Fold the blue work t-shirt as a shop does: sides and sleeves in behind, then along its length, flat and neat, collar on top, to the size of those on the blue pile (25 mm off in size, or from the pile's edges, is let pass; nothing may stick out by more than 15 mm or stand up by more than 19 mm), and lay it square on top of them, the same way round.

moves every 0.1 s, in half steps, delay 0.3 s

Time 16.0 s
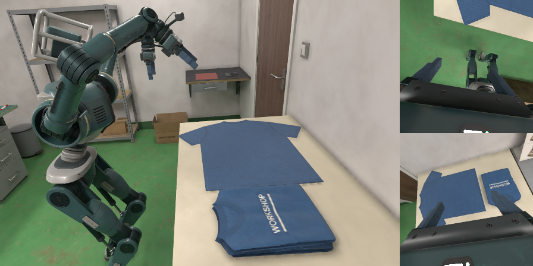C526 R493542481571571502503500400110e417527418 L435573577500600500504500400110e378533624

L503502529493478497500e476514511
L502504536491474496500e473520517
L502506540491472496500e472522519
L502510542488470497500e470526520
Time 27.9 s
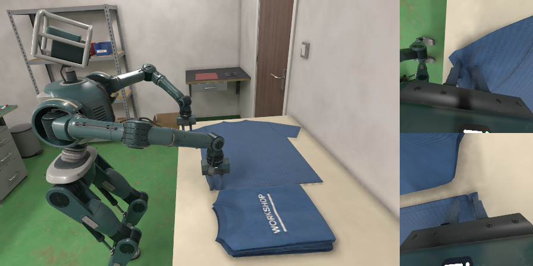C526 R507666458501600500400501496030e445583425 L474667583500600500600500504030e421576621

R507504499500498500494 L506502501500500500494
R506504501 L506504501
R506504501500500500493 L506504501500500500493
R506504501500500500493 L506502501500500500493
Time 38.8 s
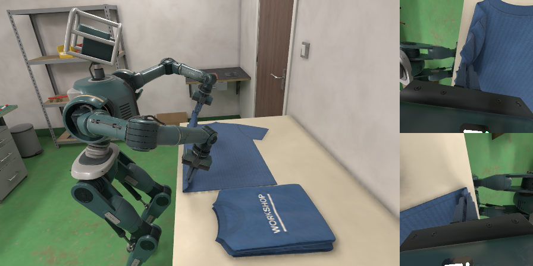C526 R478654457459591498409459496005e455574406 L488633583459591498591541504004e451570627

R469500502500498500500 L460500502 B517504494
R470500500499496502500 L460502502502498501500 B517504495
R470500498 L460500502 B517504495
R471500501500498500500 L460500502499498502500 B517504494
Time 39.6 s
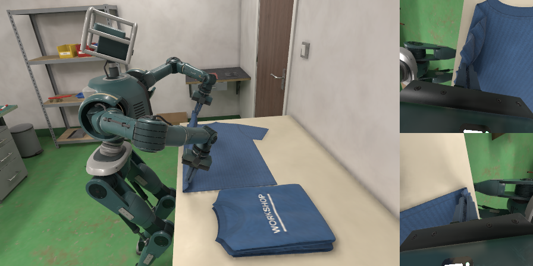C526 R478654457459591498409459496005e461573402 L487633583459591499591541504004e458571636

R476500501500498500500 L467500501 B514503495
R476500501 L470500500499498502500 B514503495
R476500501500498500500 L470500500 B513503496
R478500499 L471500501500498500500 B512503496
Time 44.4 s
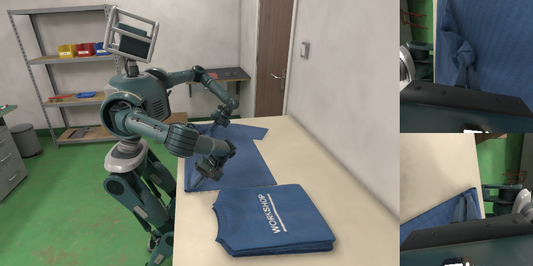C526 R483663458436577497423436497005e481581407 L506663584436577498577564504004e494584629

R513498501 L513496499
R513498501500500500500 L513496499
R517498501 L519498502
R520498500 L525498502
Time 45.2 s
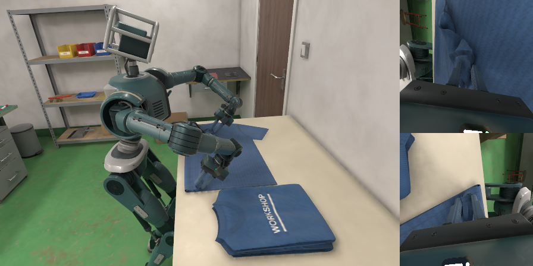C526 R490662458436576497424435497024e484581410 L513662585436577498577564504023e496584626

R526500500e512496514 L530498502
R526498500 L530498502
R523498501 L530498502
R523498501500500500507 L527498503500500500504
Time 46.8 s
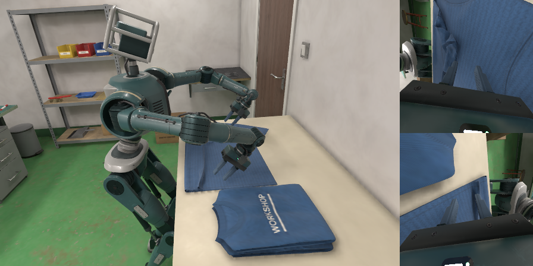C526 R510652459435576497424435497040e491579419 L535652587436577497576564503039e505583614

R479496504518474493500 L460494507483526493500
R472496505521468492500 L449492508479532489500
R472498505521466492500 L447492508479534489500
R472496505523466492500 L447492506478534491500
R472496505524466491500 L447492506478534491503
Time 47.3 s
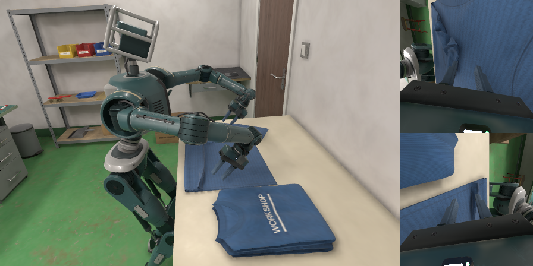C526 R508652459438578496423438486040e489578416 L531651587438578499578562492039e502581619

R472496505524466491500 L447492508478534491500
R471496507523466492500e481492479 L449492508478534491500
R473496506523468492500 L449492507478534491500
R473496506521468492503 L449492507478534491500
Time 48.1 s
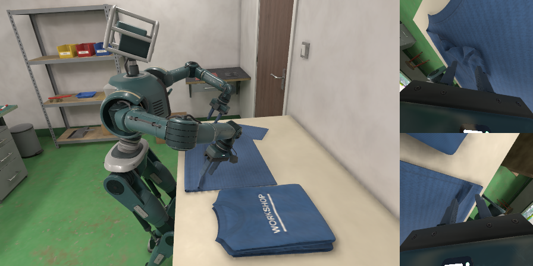C526 R495650461452588496438463431040e480576405 L507648590452588500567537436042e480579640

R473508502515464491500 L457510503486536492500
R473510502515464491500 L458512502486536492500
R475510502514466493500 L459512500486536492500
R475510502514464493500 L461512501486536492500
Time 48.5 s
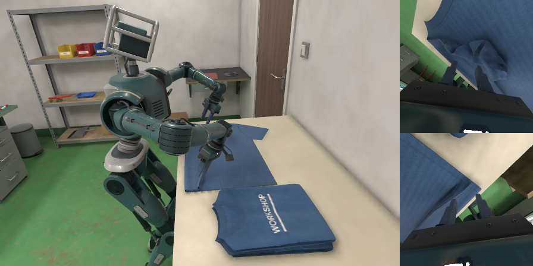C526 R490650462457590497453475415043e477577403 L499648590457590499553525419042e473580644

R476510501515464491500e482500486 L460512502487534490500
R476510501515464491500e482500486 L460512502487534490500
R478510501514466493500e485504489 L462514501486536492500
R480512502514468493500e486506492 L468516499486534492500
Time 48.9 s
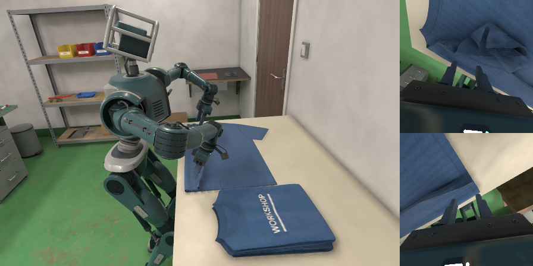C526 R484653463464593497479489403043e473578399 L489651591464593501528511405042e463582648

R484518502509478495500 L474522500491522496500
R489520500 L481526498496508498500
R492524499 L487532499
R496526500 L492534499
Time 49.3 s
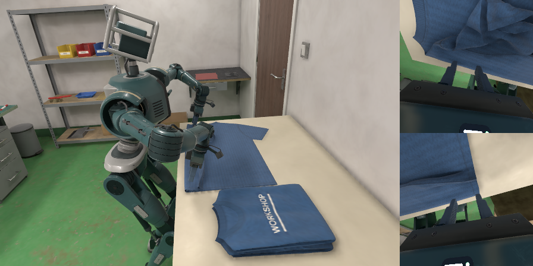C526 R480655463470595498500498400043e470579397 L482653591470595500507502400042e457583650

R496528500 L494534499
R496526500 L494530499
R498516499 L496520500
hold
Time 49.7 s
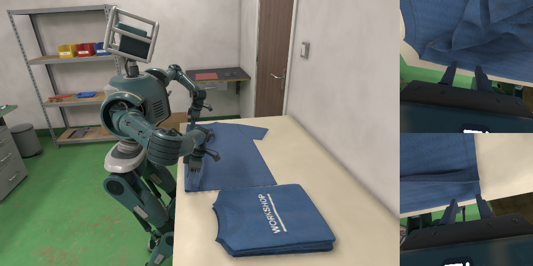C526 R478659463471596498504500400043e470581397 L479660591471596499503500400042e456584650

R500500500500500500497
R500500500500500500508
hold
hold
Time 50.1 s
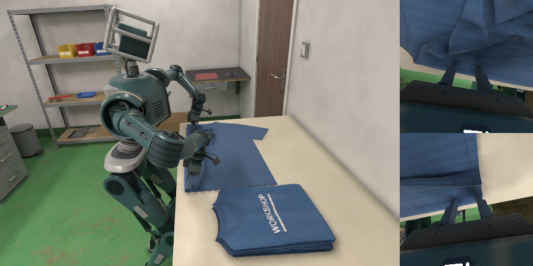C526 R478663463471596498504500400043e471583398 L478664591471596499504501400042e457585650

hold
R509500499 L512500498
R517502501 L524502499
R522502501 L530502500e524496495
R521502502 L530502500e523492497
R525502502 L530502502
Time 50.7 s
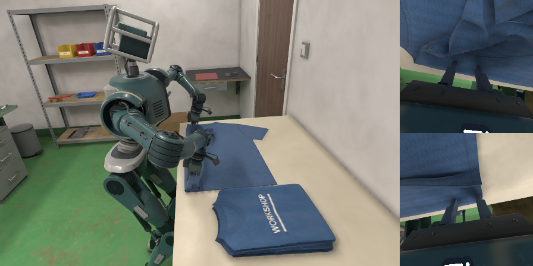C526 R478663463471596498504500400041e471583398 L479664591471596499504501400042e458585650

R528502501 L530500502
R530500500 L532500503
R530500500 L532500501
R532500501 L530500500
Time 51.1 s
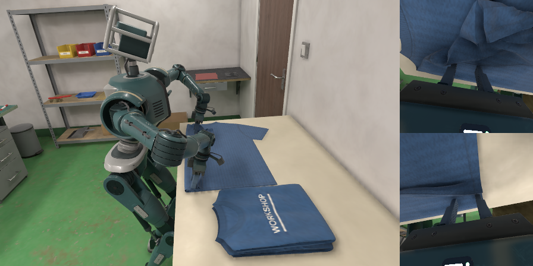C526 R483663463471596498504500400041e473583399 L485664591471596499504500400042e462584648

R532500501 L530500500
R530500502 L530500500
R530500502 L530500500500500500497
R530502500 L532498503500500500509
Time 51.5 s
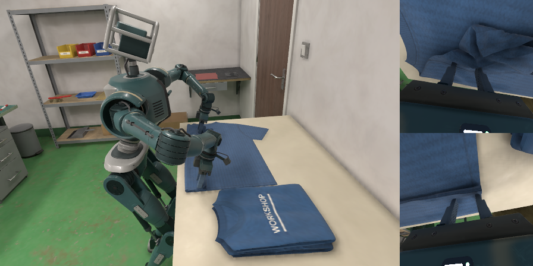C526 R491664463471596498504500400041e476583402 L492664591471596499504500400042e468583646

R530502500 L532498503
R530500502 L530500500
R532500503 L530500500
R532500501 L530500500
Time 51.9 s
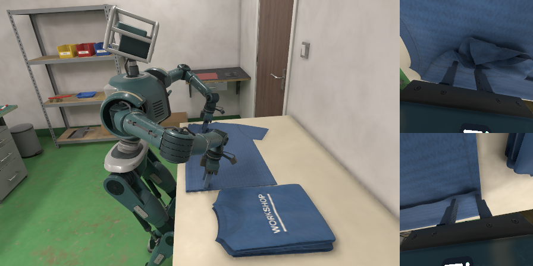C526 R496664464471596498504500400041e478583403 L498664591471596499504500400041e471583645

R528500501 L530500502e518492493
R517500501 L519500502
hold
L500500500
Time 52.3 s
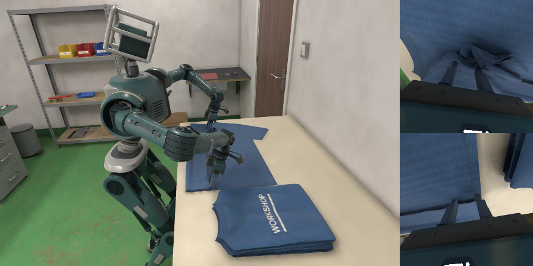C526 R503664464471596498504500400041e480584406 L504664592471596499504500400042e475583643

hold
hold
hold
L500502500
L498504499
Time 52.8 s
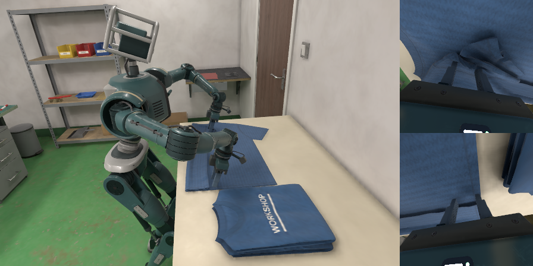C526 R505664464471596498504500400041e481584407 L507664592471596499504500400042e476582642

L498506499
L496506500
L491504501500498500500
L485502500500496500500
L482500501502494501500
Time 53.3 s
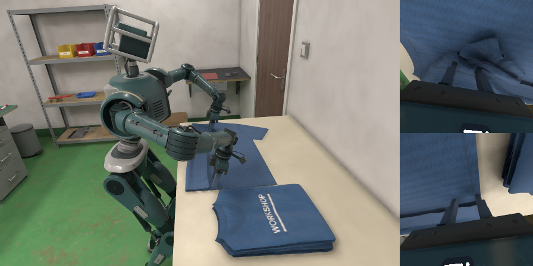C526 R505664464471596498504500400041e481584407 L507665592471596499504500400041e476583642

L482500501
L482500501503496499500
L480500500501496498500
L480500500500494500500
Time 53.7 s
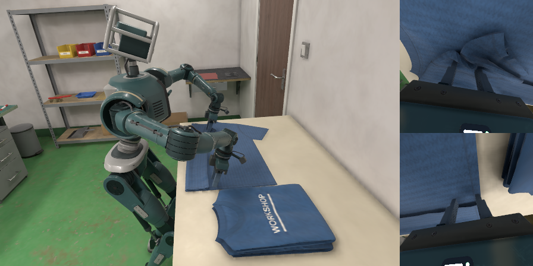C526 R505664464471596498504500400041e481584407 L504665592471596499507501400041e475583643

L482502501
L490502502502498501500
L497500501
hold
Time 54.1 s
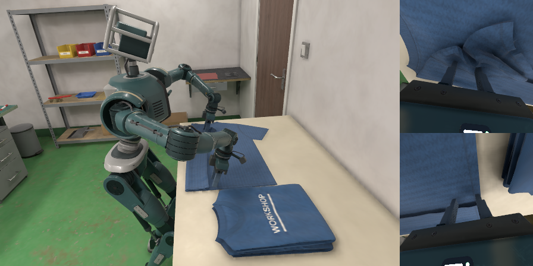C526 R505664464471596498504500400041e481584407 L500665592471596499510502401041e472583645

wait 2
L500502500
L500504500
hold
L498504499
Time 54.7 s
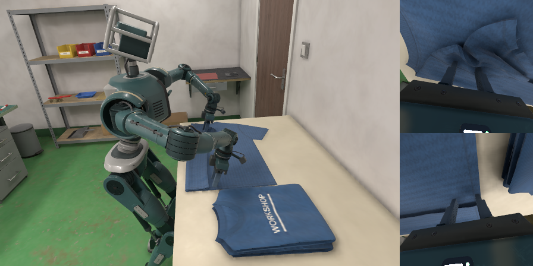C526 R505664464471596498504500400041e481584407 L499665592471596499510502401041e471583645

L491504501500496500500
L485502500500494500500
L482502501502494501500
L482502501502494501500
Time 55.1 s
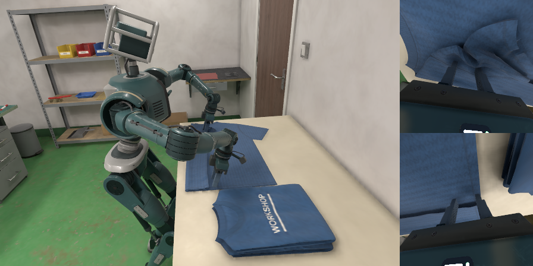C526 R505664464471596498504500400041e481584407 L499666592471596499510502401041e471583645

L480502502502494501500
L480502502502494501500
L480502502502496501500
L482502501502496501500
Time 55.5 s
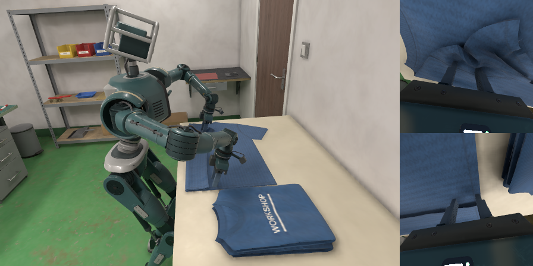C526 R505664464471596498504500400041e481584407 L496666592471596499514503401042e469584646

L487502501502496501500
hold
hold
hold
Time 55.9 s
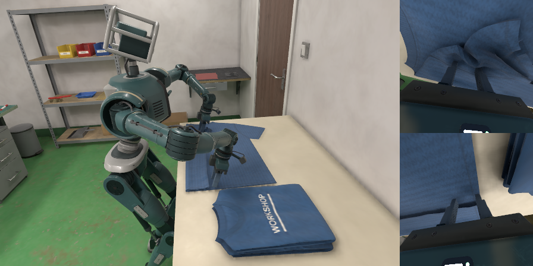C526 R505664464471596498504500400041e481584407 L492666592471596498518504402042e466584647

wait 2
L499484502
L501466503
L504458502
L504462500503498499500
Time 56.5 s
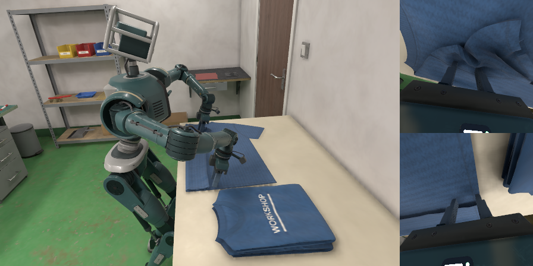C526 R505664464471596498504500400041e481584407 L491666592471596499519504402042e466584647

L505468498503486497500
L510474498507472494503
L512480498507464494500
L512482497508464492500
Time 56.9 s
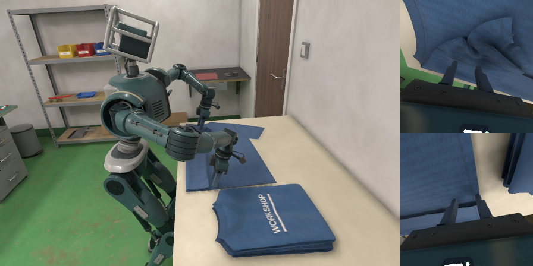C526 R505664464471596498504500400041e481584407 L492658592471596499520505402041e464583648

L511484496508464492500
L511484496509464493503
L512484497509464495500
L512484497507464494500
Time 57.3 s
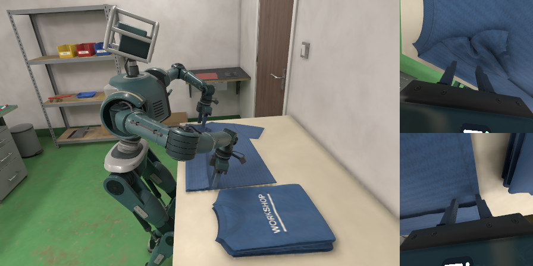C526 R505664464471596498504500400041e481584407 L494653591476597498544509411044e462582649

L512486497508464492500
L512486498508464492500
L512486498508464492500
L512488498508464492504
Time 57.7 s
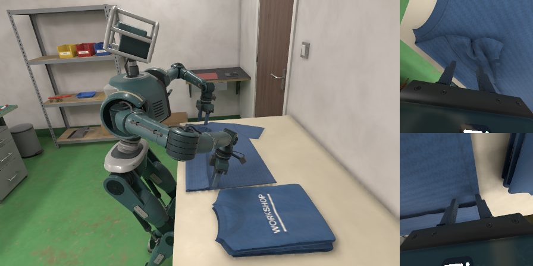C526 R505664464471596498504500400041e481584407 L497650591481598498566511426047e461582649

L510490498505466493500
L506494496503466493503
L506498496503466493500
L505500498503468493500
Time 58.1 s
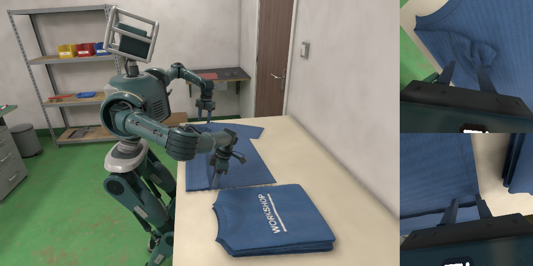C526 R505664464471596498504500400041e481584407 L499647590486599499584511446051e461581649

L505500498501468492500
L503500497501466492504
L505500498501466492500
L505500498503466493500
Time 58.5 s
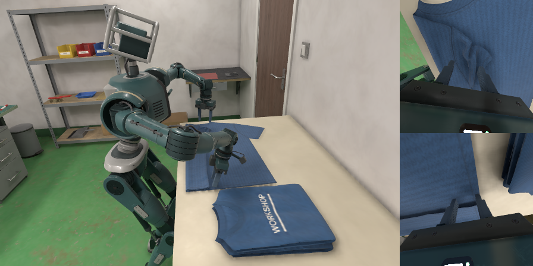C526 R505664464471596498504500400041e481584407 L501647590492600499594508468054e461582649

L505500498503466493500
L503500497501470492500
L503500499500480496500
hold
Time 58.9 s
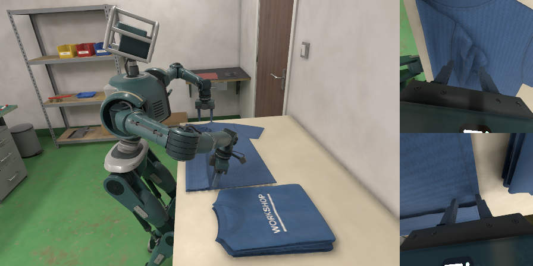C526 R505664464471596498504500400041e481584407 L502647589498600500600502495058e460582649

hold
hold
L500524496
L501548494
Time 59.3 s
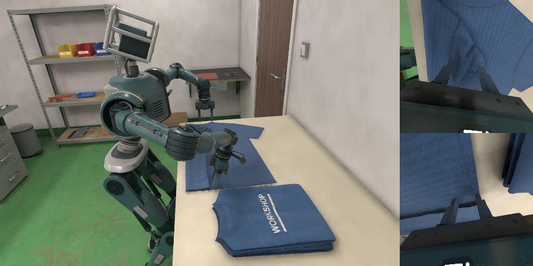C526 R505664464471596498504500400041e481584407 L502647589500600500600500504058e459582649

L501562492
L501558494
L500544496
L501530498
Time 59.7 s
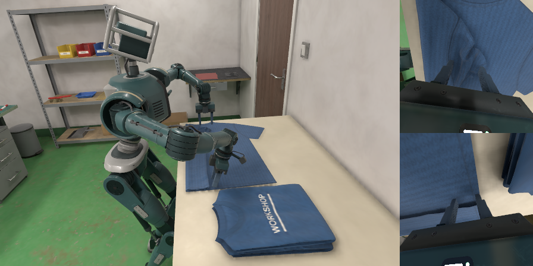C526 R505664464471596498504500400041e481584407 L502655588500600500600500504058e462583649

L501524498
L500524500
L500524500
L500522500
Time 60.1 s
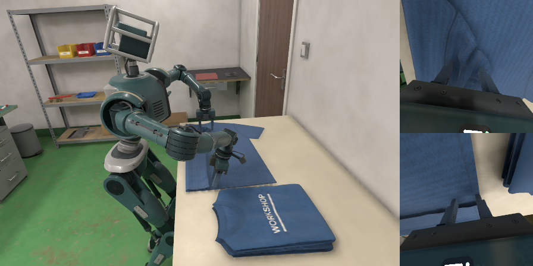C526 R505664464471596498504500400041e481584407 L502662588500600500600500504058e464584648

L500514500
L500504500500500500508
L497502501
L496502500500500500513
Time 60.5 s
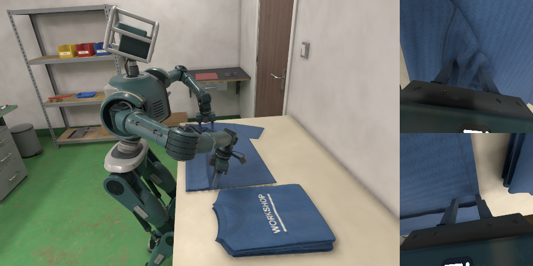C526 R505664464471596498504500400041e481584407 L502667588500600501600500504058e466585647

L491502501
L491502501500500500506
L491502501
L491502501500500500506
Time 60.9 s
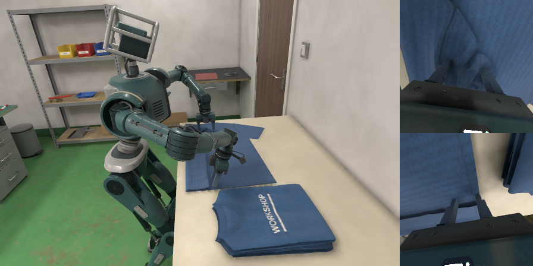C526 R505664464471596498504500400041e481584407 L501667588500600500600500504072e465586647

L491502501
L491502501500500500507
L491502501
L491502501500500500506
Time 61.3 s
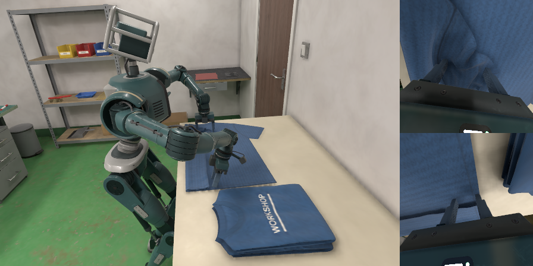C526 R505664464471596498504500400041e481584407 L500667588500600500600500504083e465586648

L491502501
L491502501500500500507
L491502501
L491502501500500500506
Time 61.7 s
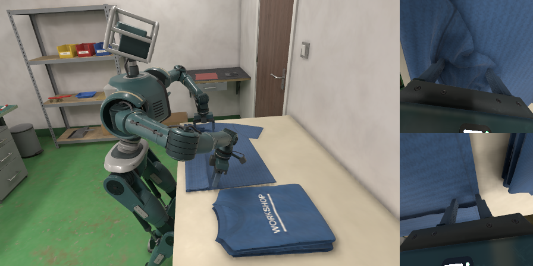C526 R505664464471596498504500400041e481584407 L499667588500600500600500504095e464586648

L491502501
L491502501
hold
hold
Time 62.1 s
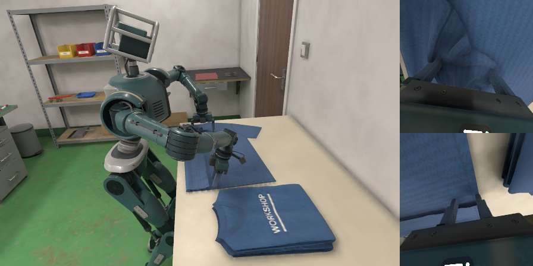C526 R505664464471596498504500400041e481584407 L497667587500600500600500504107e463586648

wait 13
L504502500500502500500
L511502500
L517502501500504500500
L520502500
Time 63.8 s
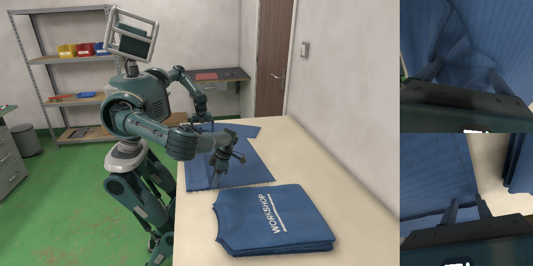C526 R505664464471596498504500400041e481584407 L496667587500600500600500504107e462586648

L520502500501504498500
L517502501501504498500
L517502501
L519502502500504500500
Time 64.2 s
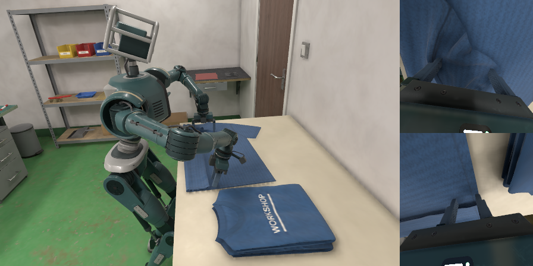C526 R505664464471596498504500400041e481584407 L499667587500600500600500502108e464586648

L520502500
L520502500501504498500
L520502500501504498500
L519502502
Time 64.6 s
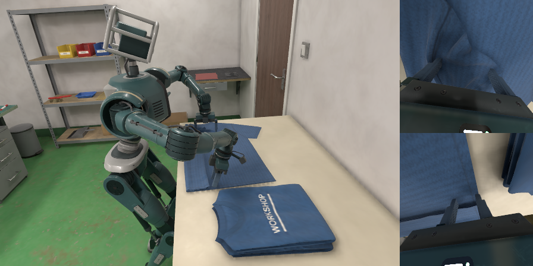C526 R505664464471596498504500400041e481584407 L502667587499600500600501499108e466586647

L519502502498504499500
L517502501
L511502500501502498500
hold
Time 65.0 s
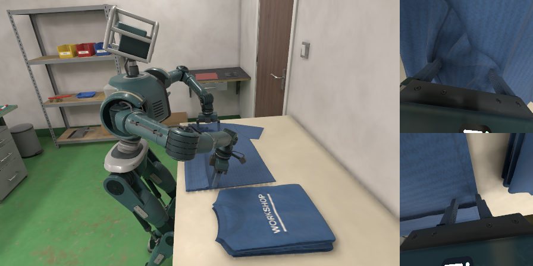C526 R505664464471596498504500400041e481584407 L506667587500600501600500497108e468586646

hold
L502502501
hold
L502500501500500500495
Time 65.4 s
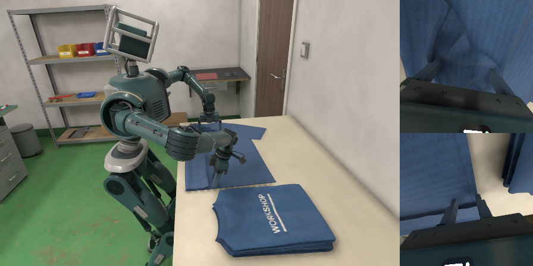C526 R505664464471596498504500400041e481584407 L508667587500600501600500496108e469586646

L502486501
L504468502500500500496e494488504
L507458499e497484503
L513458499500500500494
L522466499499500506500
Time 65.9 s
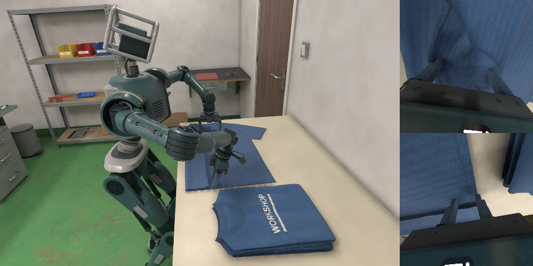C526 R505664464471596498504500400041e481584407 L508666587500600501600500496103e469586646

L532474501501500513493
L540482498500500520500
L547486496500500520494
L550488495500500520500
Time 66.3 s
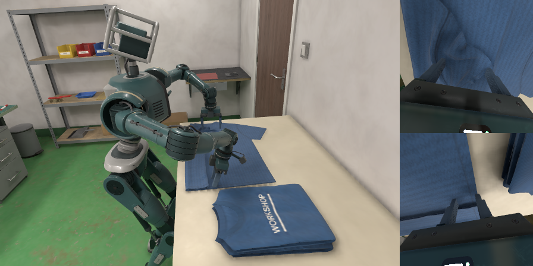C526 R505664464471596498504500400041e481584407 L511658587498600500600502496093e470583646

L549488497500500520493
L549488497500500520500
L549488497500500520493
L550486495500500520500e553494457
